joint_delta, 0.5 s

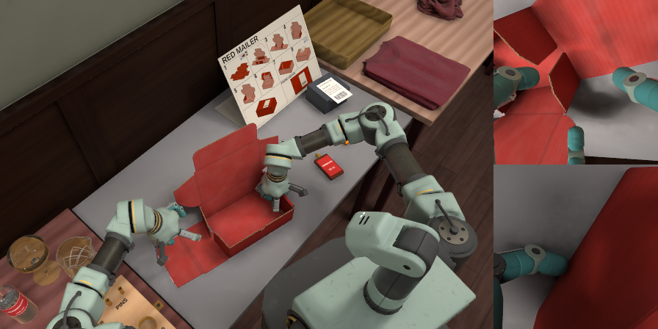R joints 87 27 -111 95 -118 80 137, 498 -122 1, 0 1 -100, 0 100 1, 12, tips 0 -17 132, 8 7 131, -13 8 132. L joints 86 54 -92 105 -98 73 117, 498 192 124, 7 -47 -88, 0 88 -47, 75, tips 0 46 147, 39 -23 147, -40 -23 147. Torso joints 331. Base. Camera -65 337 1185, 50 -32 -81, -54 -84 0

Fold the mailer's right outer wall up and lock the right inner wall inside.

R506546482511507480472502t500501500i501499501m498500501 L590406414493387643557500t500500500i500500500m500500500 T501 B500500500
